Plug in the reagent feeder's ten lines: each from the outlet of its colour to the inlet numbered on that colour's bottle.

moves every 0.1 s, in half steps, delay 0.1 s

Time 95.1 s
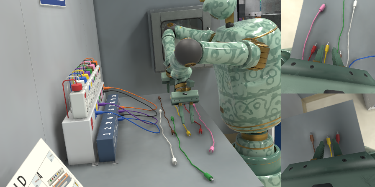C514 R534610685497587550600500506027e542527720 L539609549502587450400500496026e538532511

R500500500500500500500 L502500501
R500508500 L502510499
R499518502 L501520498
R499530504500498500500 L500532500500498500500
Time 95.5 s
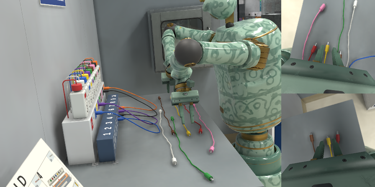C514 R534611685497587550600500505027e542527720 L539610549502587450400500496026e538532511

R499538502 L500540500
R500536500 L502536499
R500526500 L502528501502500501500
R502516501 L502518501
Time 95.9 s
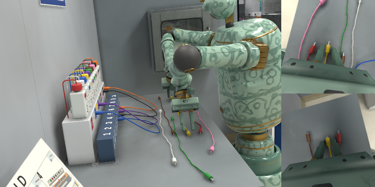C514 R534618686497587550600500506027e540532719 L539618549502586450400500495026e537537512

R502510501 L500510500
R500506500 L500504500
R500504500 L502502501
L502502501
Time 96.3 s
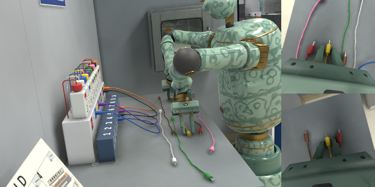C514 R534620686497587550600500506027e539533719 L539621549502587450400500495026e537539512

R500504500500500500500
hold
hold
R500504500500500500473 L500502500500500500474
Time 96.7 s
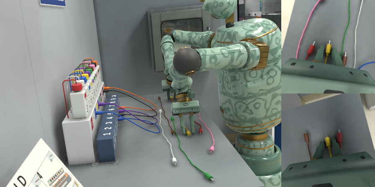C514 R534620686497586550600500506027e539533718 L539621549502587450400500495026e536539512

hold
hold
hold
R500496500 L498494499
R500482500498498499500 L498478499500504500500
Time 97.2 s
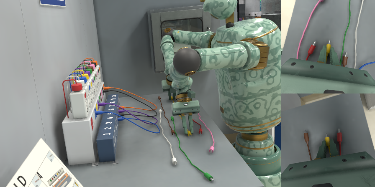C514 R534620686497586551600500506012e538533718 L539621549503587450400500495012e536539512

R495454496498490501500 L496452501500510500500
R486424490499480502500e519448507 L493424504500518500500
R476412483499474502500 L488414507500528500500
R465420476500468500500 L483422508500534500500
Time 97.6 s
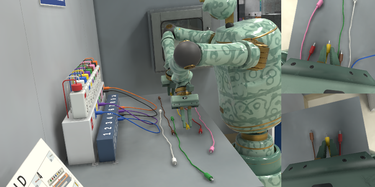C514 R532611685493587549599501514012e541527720 L538611549499587451400500503012e538532511

R462432471500464500500 L479432509500536500500
R468444466499462502500 L478444511498536499500
R473452462498462501500 L475452516498538501500
R475460456498464501500 L474458520499538502500
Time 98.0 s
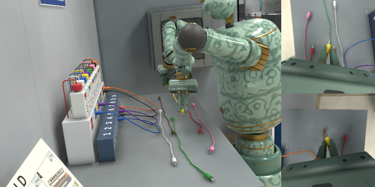C514 R525596678480587545592501539012e544516718 L534596551486587453404500529012e542519511

R477464448498464501500 L471464521500538500500
R480470443499462502500 L469470523500538500500
R483474439498462501500 L468472525500538500500
R485476436497464503500 L470474527500538500500
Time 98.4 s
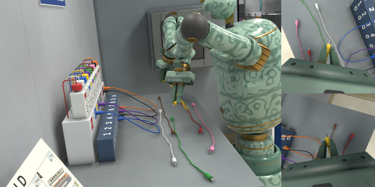C514 R519589668468587537578503563012e544510713 L527588556473587458416500555012e545511513

R483476435497464503500 L469476529500536500500
R479474432498462501500 L467476528502536501500
R473474430498462501500 L469474531502538501500
R467474431498464501500 L471472529499538502500
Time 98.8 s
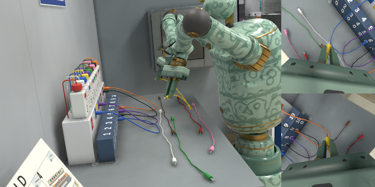C514 R515583654458587525558505581012e542507706 L520583562463587468435500576012e547508513

R465472430498464501500 L471470529499538502500
R463470430498462501500 L471472531500538500500
R463470430498462501500 L471472531500536500500
R461470429498462501500 L471470531502536501500
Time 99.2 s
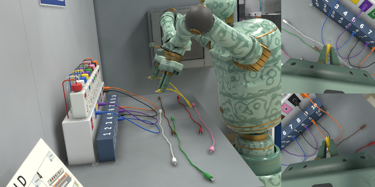C514 R508577639452587511533506594012e539505700 L514577569455587479459500591012e549506512

R463470430497464503500 L473470530502538501500
R465472432497464503500 L476470529500536500500
R472476443498470501500 L479474525500530500500
R480482461498480501500 L485482519500520500500
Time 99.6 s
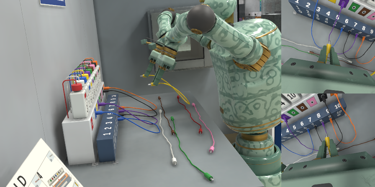C514 R499571624450586497507508599012e537505695 L508571575451587493485500599012e550506511

R489488478498488501500 L493490509502512501500
R496496491 L499496504
hold
hold
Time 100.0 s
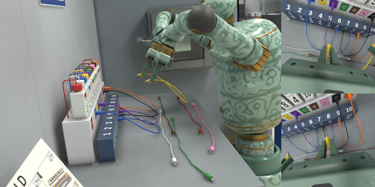C514 R496569618450586490496509600012e536506693 L506569578451587499496499600012e550506510

hold
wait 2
R501500502 L502500501
hold
hold
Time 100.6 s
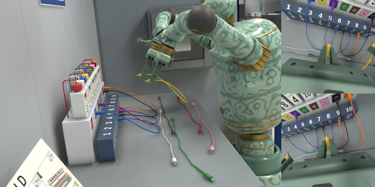C514 R496569618450586490496509600012e536506693 L506569578451587499496499600012e550506510

hold
B500503500
B500511500
B500523500
B500534501
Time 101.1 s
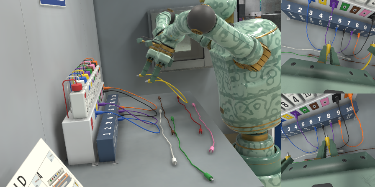C514 R496569617450586490496509599012e536506691 L506569577451587498496500600012e550506508

B499544501
B499551501
B500555501
B500555501
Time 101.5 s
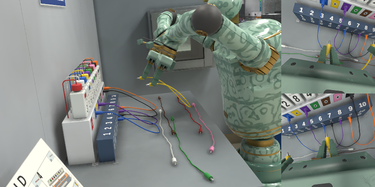C514 R497569598450586490496509599012e537506673 L507569558451587498495499600012e552506490

B499553501
B499548501
R503498503500500500500 B500541501
B500531500
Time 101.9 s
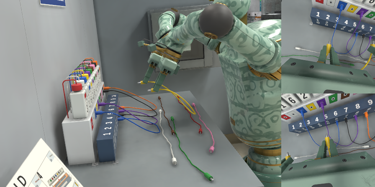C514 R499569575450586490496509600012e538506650 L508569535451587498495499600012e553506467

B500519500
hold
hold
hold
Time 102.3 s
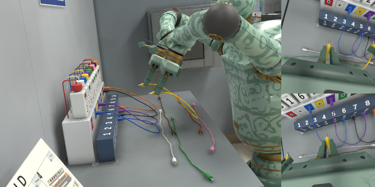C514 R499569565450586490496508600012e538506640 L509569525451587499495499600012e554506458

hold
hold
hold
hold
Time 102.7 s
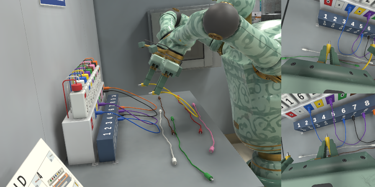C514 R499569566450586490495509600012e538506641 L509569526451587498495499600012e554506458

hold
hold
hold
R492506498 L493510502
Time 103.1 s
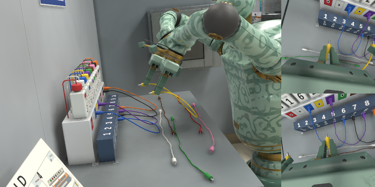C514 R499569566450586490496509600012e538506641 L509569526451587498495499600012e554506458

R479514494 L484526504
R459526489 L469548508
R444534485 L458566511
R436542484 L451576511
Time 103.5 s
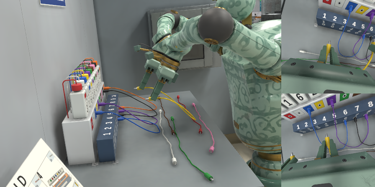C514 R493573564451586490496509600012e536508639 L504576527451587498495499600012e551509460

R432542483 L449580511
R430540485 L447582510499500502500
R430538485 L445582510
R427532488 L445578506
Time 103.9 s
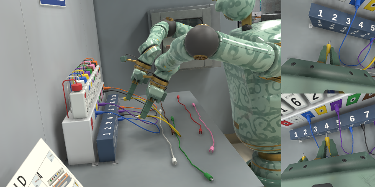C514 R478583561451587491496509600012e530516633 L493594530451587497495500600012e542519466

R426524490 L446572502
R433514494 L449560498
R443508495 L454546500
R459504497 L465530499
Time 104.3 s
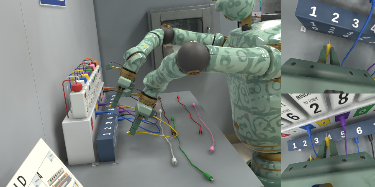C514 R463588560451587491496509600012e527524626 L481609530451587497495500600012e536530471

R473502499499498502500 L475518499
R485500500 L486510498
R494500498 L494504500
hold
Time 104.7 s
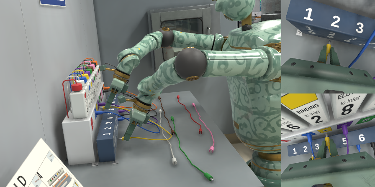C514 R457589559451586490495509599012e526527623 L476613530450587498495500600012e535535473

R500498500 L500498500
hold
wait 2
R496498499 L494498498
R488496499 L486498498498502499500
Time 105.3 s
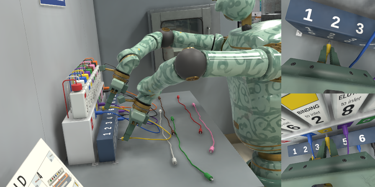C514 R457589559450586490495509599012e526527622 L476613530450587498495500600012e535535473

R486498498499498502500 L484498498
R488498499 L488498499
R490498499 L490498499
R492498500 L490498499
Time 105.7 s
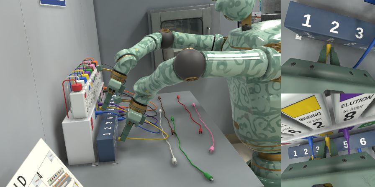C514 R454589559450586489494509599012e525528621 L473613529451587497496501600012e534536474

R494498500
hold
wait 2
R492498498 L492498498501500502500
R486498498501500502500 L486498498
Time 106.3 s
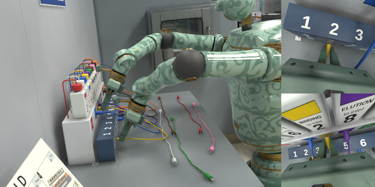C514 R453589559450586489494509599012e525529620 L472613529451587498496501600012e534536474

R484498498501500504500 L484498498499500504500
R480498499498500506500 L480498499
R478498498498500506500 L478498498500500506500
R478498498 L478498498
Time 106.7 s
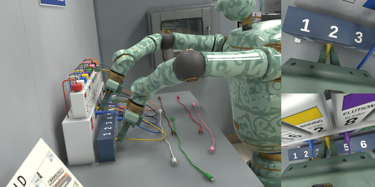C514 R451589559450586490494509599012e525530619 L470613529451587498496501600012e534537475

R476498498 L476498498
R476498498500498508500
hold
hold
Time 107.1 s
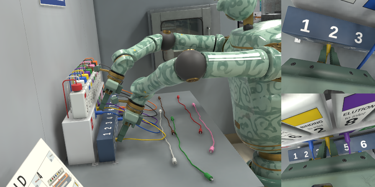C514 R451589559450586490495508600012e525531617 L470613529451587498496500600012e534537475

R485498500498498506500 L486498498
R494498500499498504500 L494498498501500504500
R498498499499498502500 L498498499499500502500
R502498501 L502496499500498500500
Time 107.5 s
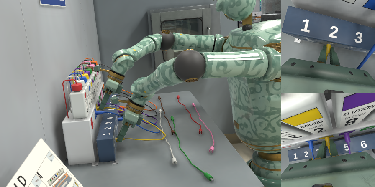C514 R451589559450586490495508600012e525530618 L470613529450587498496500600012e534537475

hold
R502498501500500500514 L502496499500500500514
hold
L502498501
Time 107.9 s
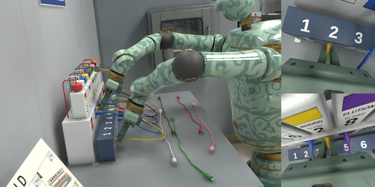C514 R451589559450586490494509599015e525529619 L470613529451587498496500600024e534536475

hold
R502496501 L502498501
R508486502 L509486498
R515474504500502500500 L519470499500498500500
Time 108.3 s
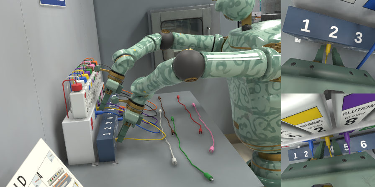C514 R452589559450586490494508599026e525529619 L470613529451587498496500600026e534536475

R528464512500506500500 L534444497500494500500
R538458519500512500500 L546424492500488500500
R540462528500518500500 L554412484500482500500
R540472534501522498500 L560412479500478500500
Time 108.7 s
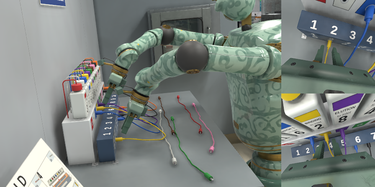C514 R457582561449586492499509600026e527523623 L476602528451587496491500600026e537528471

R544484543501528498500 L557426472498472499500
R550492553502534499500 L554440469498466499500
R551498562503538497500 L549458466501464498500
R551502562501538496500 L545472465501464498500
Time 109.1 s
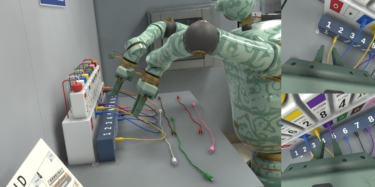C514 R466578570449586503519508598026e530516629 L488586523452587486472500596026e543516468

R550506561503538497500 L539484465498462499500
R549508563502538499500 L534492466498462499500
R549510563502538499500 L532498465500464500500
R551510564501538496500 L532502465500464500500
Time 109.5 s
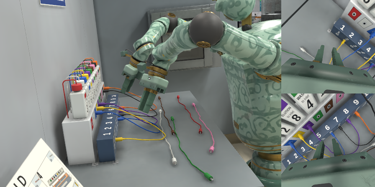C514 R477579583453587518545507589026e534511636 L496582515458587473447500585026e546511466

R551514562501538496500 L530504467500464500500
R550516561502538499500 L529506469500464500500
R548518561502538499500 L531510469498464499500
R550520559503538497500 L531514469499464498500
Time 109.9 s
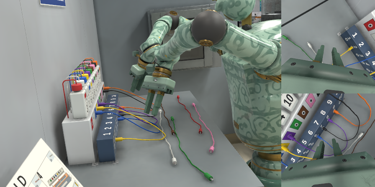C514 R488582597461587530568505573026e536509642 L503583508466587464427500568026e547510465

R548522559501538496500 L529520471501464498500
R547524556501538496500 L527522470500464500500
R545528554502538499500 L529526471500464500500
R546532552502538499500 L528532473500464500500
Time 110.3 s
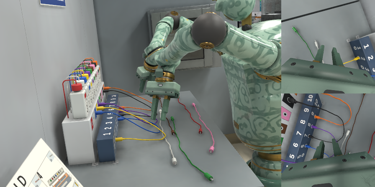C514 R498587609473587540586503551026e538510648 L509587501477587456411500546026e547512463

R544536551502538499500 L528538474500464500500
R544542550503538497500 L526542474500464500500
R543550547501536496500 L525548476500464500500e490542485
R540556542501534498500 L525556478500466500500
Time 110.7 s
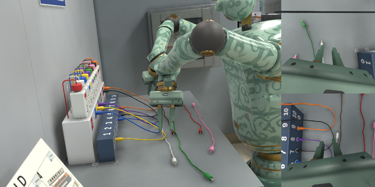C514 R508595620486587548597502525026e539514654 L515595495490587451402500520026e545517461

R530558533502530499500 L521556483500472500500
R521552522502522499500 L515550490500480500500
R511534511500512500500 L510534494500488500500
R505518504500506500500 L505518497500494500500
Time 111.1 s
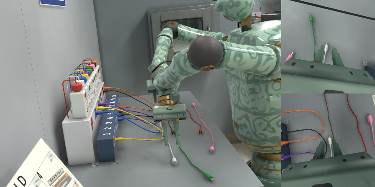C514 R514607627498586550600500503026e538523658 L519607492501587450400500499026e543527459

R504506501
R502502501 L500502500
hold
hold
